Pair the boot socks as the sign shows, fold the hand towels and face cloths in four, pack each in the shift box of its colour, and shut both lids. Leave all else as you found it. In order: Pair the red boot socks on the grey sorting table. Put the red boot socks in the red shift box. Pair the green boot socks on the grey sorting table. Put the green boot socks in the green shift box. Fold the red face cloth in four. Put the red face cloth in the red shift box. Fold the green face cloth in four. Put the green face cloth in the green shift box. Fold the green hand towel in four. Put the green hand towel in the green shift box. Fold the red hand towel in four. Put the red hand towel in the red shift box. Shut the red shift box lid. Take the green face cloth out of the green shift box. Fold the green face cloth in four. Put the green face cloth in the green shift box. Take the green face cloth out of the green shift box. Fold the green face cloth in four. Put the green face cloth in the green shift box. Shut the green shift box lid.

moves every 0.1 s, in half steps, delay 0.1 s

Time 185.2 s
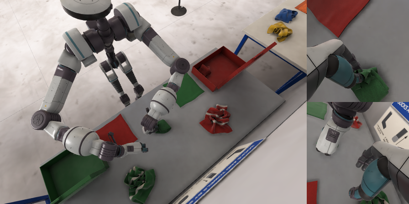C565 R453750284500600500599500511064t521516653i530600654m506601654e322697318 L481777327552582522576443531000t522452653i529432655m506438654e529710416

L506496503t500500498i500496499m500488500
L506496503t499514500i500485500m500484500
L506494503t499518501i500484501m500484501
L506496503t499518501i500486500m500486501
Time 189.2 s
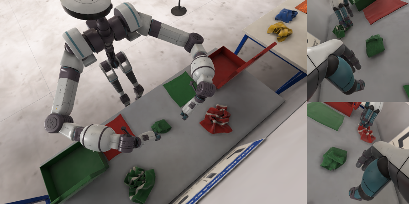C565 R475751301500600499593500537064t521516653i530600654m506601654e342701315 L544747348507600507568490573032t521468653i530416654m506416655e558704470

R511502509502498500500 L526500516500496502500
R505498505 L513498508
hold
R500502500 L500500500500500500500
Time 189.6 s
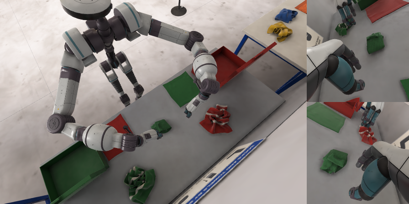C565 R476751303500600500593500538064t521516653i530600654m506601654e344702315 L547747350506600507566491574032t521468653i530416654m506416655e558705473

hold
L500500500
hold
R503500506t500499500i500501500m500501500
R510502515500498500500e506496497
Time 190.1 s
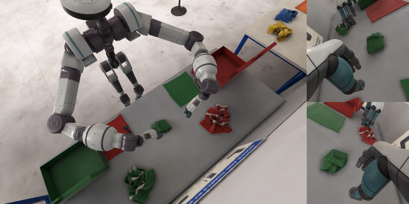C565 R477751303500600500593500538064t521516653i530600654m506601654e344702315 L547747350506600507566491574032t521468653i530416654m506416655e558705473

R518506529
R523510537500498500500
R527512544
R527516544500496500500
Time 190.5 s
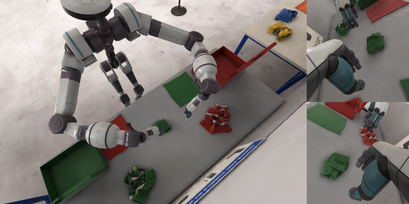C565 R481753310500600500592500539065t521515653i530601654m506601654e347703315 L547747350506600507566491574032t521468653i530416654m506416655e558705473

R524520546500496498500
R525524544
R523528539500498498500
R521530539500496500500e518512502
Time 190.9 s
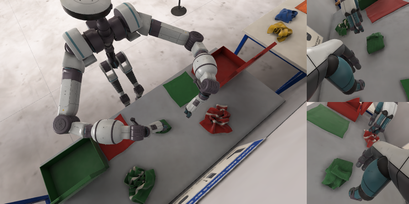C565 R486758320501600500591499541066t521515653i530601654m506601654e351707315 L547747350506600507566491574032t521468653i530416654m506416655e558705473

R521532539500496500500e518512502
R519532539500496498500e516516504
R515540536
R514542532500498500500
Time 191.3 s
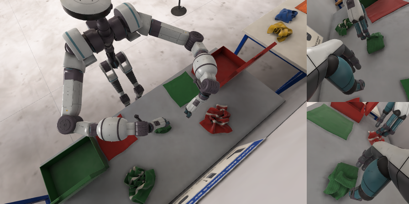C565 R490765328501600500590499543066t521515653i530601654m506601654e355710316 L547747350506600507566491574032t521468653i530416654m506416655e558705473

R513544526500498500500
R510548519
R504550513
R503544506
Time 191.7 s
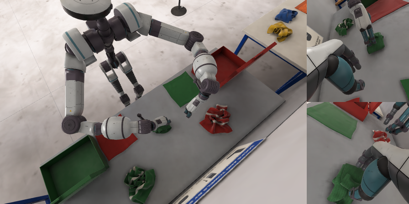C565 R493775332501600501590499544066t521515653i530601654m506601654e357715318 L547747350506600507566491574032t521468653i530416654m506416655e558705473

R499538504
R500528502
R500516500
hold
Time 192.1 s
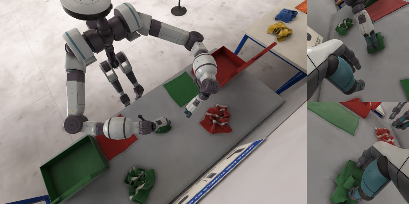C565 R493781333501600501590498544066t521515653i530601654m506601654e357718319 L547747350506600507566491574032t521468653i530416654m506416655e558705473

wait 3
R500502500
R500504500
R500506500
Rt501499500
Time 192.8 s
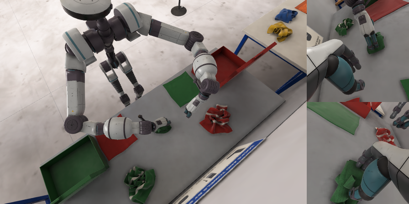C565 R493782333501600501590498544066t521515653i530601654m506601654e357719320 L547747350506600507566491574032t521468653i530416654m506416655e558705473

R500504500
R500504500
R500504500
R500504498
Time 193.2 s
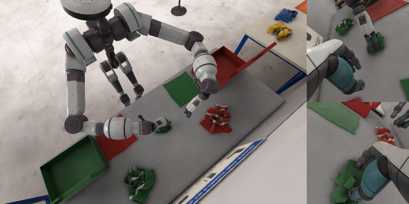C565 R493782333502600501590498544066t522514653i530601654m506601654e357719320 L547747350506600507566491574032t521468653i530416654m506416655e558705473

R500504498
R500504500
R500504500
R500504500
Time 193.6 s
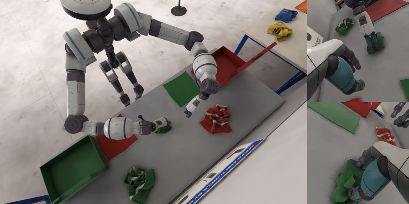C565 R493783333502600501590498544066t522514653i530601654m506601654e357719320 L547747350506600507566491574032t521468653i530416654m506416655e558705473

Rt499500501
hold
Rm500500501
Rt500501500
Ri500498500m500498500
R500504500t500503499i500495500m500495500
R500506500t500504499
Ri500495500m500495500
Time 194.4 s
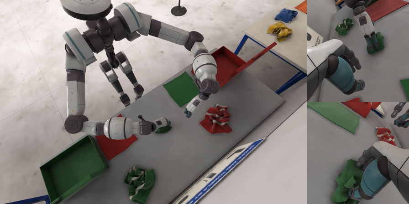C565 R493783333502600501590498544061t521516653i530598655m506598655e357719320 L547747350506600507566491574032t521468653i530416654m506416655e558705473

Rt500504500i500495500m500495500
Rt500504500i500495500m500495500
R500506498t500504500i500495500m500495500
Rt500504500i500495500m500495500
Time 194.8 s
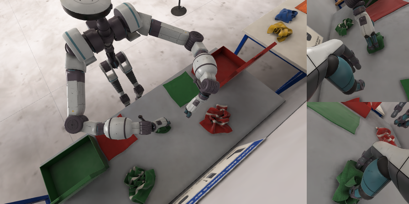C565 R493783333502600501590498544053t521520653i530593655m506593655e357719320 L547747350506600507566491574032t521468653i530416654m506416655e558705473

Rt500504500i500495500m500495500
R498506500t500505500i500495500m500495500
Ri500495500m500495500
Rt500505500i500494500m500495500
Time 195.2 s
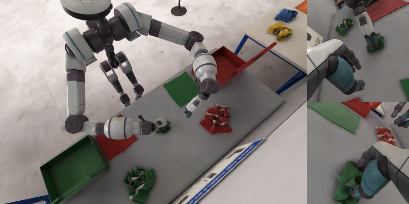C565 R493783333502600501590498544046t521522653i530589655m506590655e357719320 L547747350506600507566491574032t521468653i530416654m506416655e558705473

Rt500505500i500494500m500495500
Rt500505500i500494500m500495500
Rt500506500i500493500m500495500
Ri500493500m500495500
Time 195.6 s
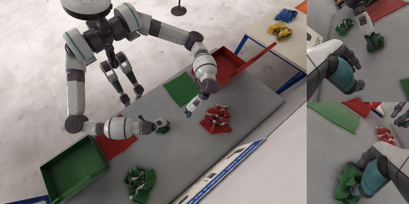C565 R493783333502600501590498544039t521525654i530584655m506586655e357719320 L547747350506600507566491574032t521468653i530416654m506416655e558705473

Rt500506500i500492499m500494500
Rt501507500i500491499m500494500
Rt501502500i500491499m500494500
Ri500497499m500494499
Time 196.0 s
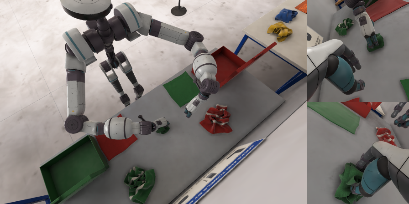C565 R493783333502600501590498544031t521527654i530577656m506580655e357719320 L547747350506600507566491574032t521468653i530416654m506416655e558705473

Rm500494499
Rm500494499
Rt501505499i500497499m500499499
Rt501512498i500493498m500498499
Rt501518496i499489497m500496498
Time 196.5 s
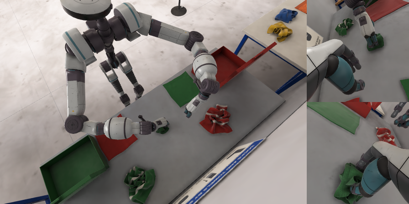C565 R493783333502600501590498544030t521527654i530578655m506578654e357719320 L547747350506600507566491574032t521468653i530416654m506416655e558705473

Rt502520496i499487497m500494498
hold
hold
Rt502514497i500489497m500495499
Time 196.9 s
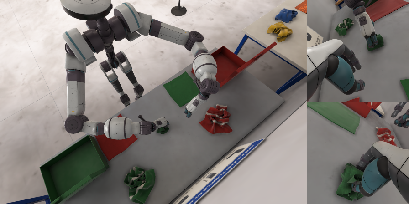C565 R493783333502600501590498544019t521535653i530573655m505576654e357719320 L547747350506600507566491574032t521468653i530416654m506416655e558705473

Rt502515497m500494499
Ri500489496
Rt502516496i500488496m501494498
Rm501494498
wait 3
R498500498
R498492498500498500500
R500482498t502516496
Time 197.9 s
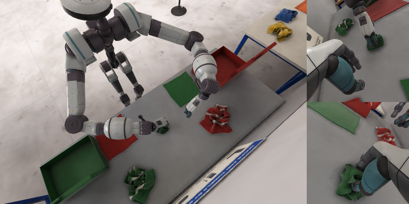C565 R493782333502600500590498544018t520535653i531573654m506575654e357719320 L547747350506600507566491574032t521468653i530416654m506416655e558705473

R500474500
R498468500i499489496
R496468497
R496468497m500494498
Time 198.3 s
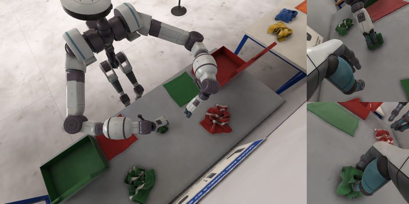C565 R492777333502600500589498545017t520535653i530572654m506574654e356717319 L547747350506600507566491574032t521468653i530416654m506416655e558705473

R496468497500500502500
R494468497
R492470497i499488496
R488472496t503517496e491480495
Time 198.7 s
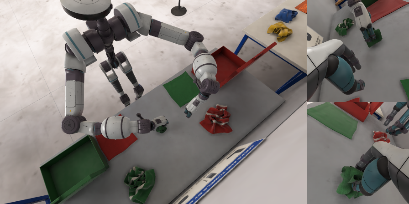C565 R491770332501600500589499545017t520535653i530572654m506574654e355714318 L547747350506600507566491574032t521468653i530416654m506416655e558705473

R486472496
R484472496500500502500
R482478498
R482476496
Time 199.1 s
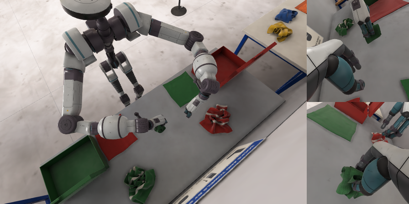C565 R488764331500600500589500545017t520535653i530572654m506574654e353710317 L547747350506600507566491574032t521468653i530416654m506416655e558705473

R480478495m500494498
R480480495
R482482496
R488486496
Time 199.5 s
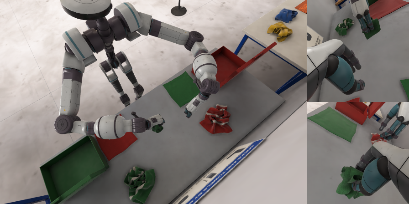C565 R484759330500600500589500545017t520535653i530572654m506573654e349708316 L547747350506600507566491574032t521468653i530416654m506416655e558705473

R492492497500500502500
R496496499i500488496
hold
R498500500
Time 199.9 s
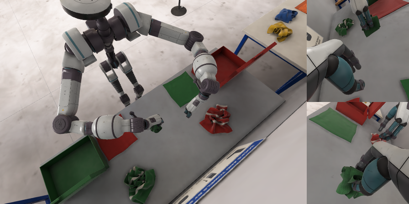C565 R482758330500600500589501545017t520535653i530572655m506573654e348707316 L547747350506600507566491574032t521468653i530416654m506416655e558705473

hold
hold
hold
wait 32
R484492500
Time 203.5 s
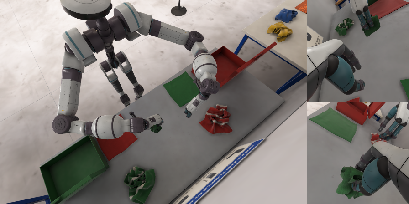C565 R482758330499600500589501545017t520535653i530571655m506573654e348707316 L547747350506600507566491574032t521468653i530416654m506416655e558705473

R466482500
R444472499500502500500
R432468499e431474503
R426468496500502500500e425470506
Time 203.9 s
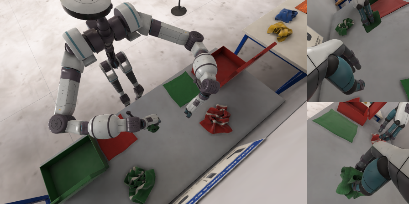C565 R472753329500600499590501544017t520535653i530571655m506573654e337703316 L547747350506600507566491574032t521468653i530416654m506416655e558705473

R426468496e424472510
R424470492502502500500e425474514
R425472488502502500500e425474518
R425474484502502500500e427472521
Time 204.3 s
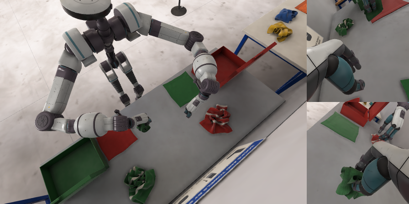C565 R457747328500600499590500543017t520535653i530571655m506573654e320698319 L547747350506600507566491574032t521468653i530416654m506416655e558705473

R423476484
R422484480502502502500
R425488474500504502500
R425490470500506500500
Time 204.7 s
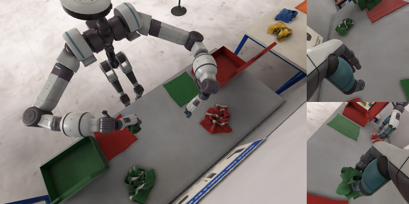C565 R441743324500600500591500542017t520535653i530571655m506573654e305692325 L547747350506600507566491574032t521468653i530416654m506416655e558705473

R426490468500506500500t503518496
R426492466502506502500
R428492464502506502500i499488496
R430492463500506500500m500493498
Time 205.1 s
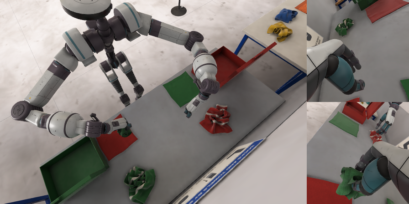C565 R425741317500600500593500537017t520535653i530571655m506573654e291686332 L547747350506600507566491574032t521468653i530416654m506416655e558705473

R428494462500506500500t503518495i499487496
R429494460500506502500
R429494460500506502500t503519495m501493497
R428496462i500487495
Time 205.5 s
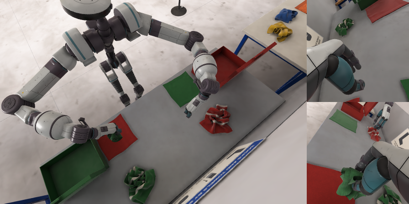C565 R410739308501600500594500533016t519535653i530571655m505573655e281680339 L547747350506600507566491574032t521468653i530416654m506416655e558705473

R429496460500506500500t504519495
R429498460500506500500
R428500462500506502500
R428500464
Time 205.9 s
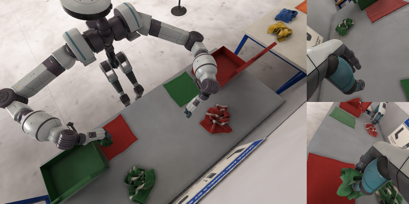C565 R394739300501600500595499530016t519535653i531570655m506573655e273674346 L547747350506600507566491574032t521468653i530416654m506416655e558705473

R428500464500504500500
R426502464
R426504464500502502500
R428506464500502502500
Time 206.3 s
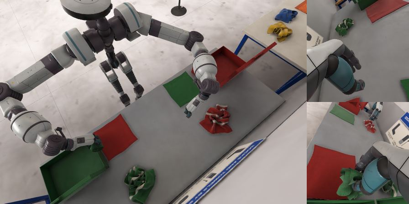C565 R379739292501600500596499528016t519535653i531570655m506573655e268669352 L547747350506600507566491574032t521468653i530416654m506416655e558705473

R428508464
R428508464500502500500
R428508464
R435508469500502502500e491496511
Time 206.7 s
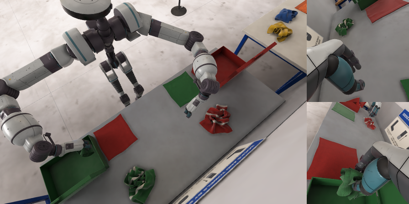C565 R363741284501600500596499526016t519535653i531570655m506573655e265665356 L547747350506600507566491574032t521468653i530416654m506416655e558705473

R445508475500502502500e493502507
R458506478
R470504486500502502500
R485506494
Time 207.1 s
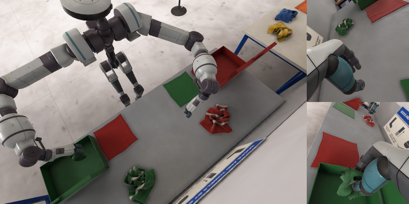C565 R352742279501600500597499525016t519535653i531570655m506573655e264665357 L547746350506600506566491574032t521468653i530416654m506416655e558705473

hold
hold
R500500500
hold
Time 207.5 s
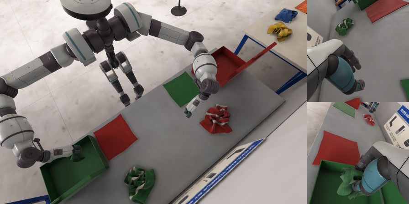C565 R351743278500600500597500525016t519535653i531570655m506573655e264665357 L547747350506600507566491574032t521468653i530416654m506416655e558705473

hold
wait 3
R497510504
R495524507
R494538511500498500500
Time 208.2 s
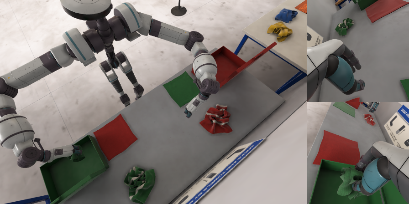C565 R351745279500600500597500525016t519535653i531570655m506573655e264665357 L547747350506600507566491574032t521468653i530416654m506416655e558705473

R492546513
R492550513
R492552513500498500500
R494552511
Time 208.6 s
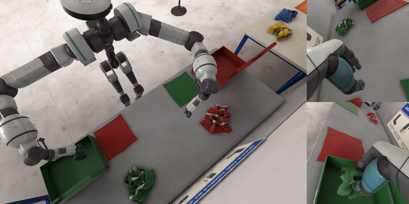C565 R349756282500600500596500527016t519535653i531570655m506573655e264665357 L547747350506600507566491574032t521468653i530416654m506416655e558705473

R495552509498498500500
R495554509498498500500
R497552508500496500500
R497552508
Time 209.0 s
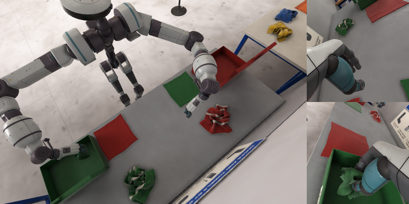C565 R348767284500600500596500529016t519535653i531570655m506573655e265667356 L547747350506600507566491574032t521468653i530416654m506416655e558705473

R499552506500498500500
R499548504500498500500
R497542504500496500500
R498530502
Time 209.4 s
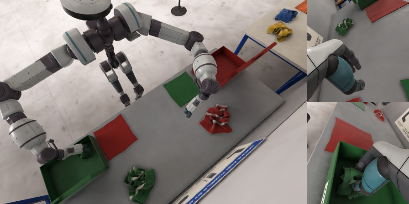C565 R348777285500600500595499531016t519535653i531570655m506573655e267671353 L547747350506600507566491574032t521468653i530416654m506416655e558705473

R500520500
R502510500498500502500
hold
hold
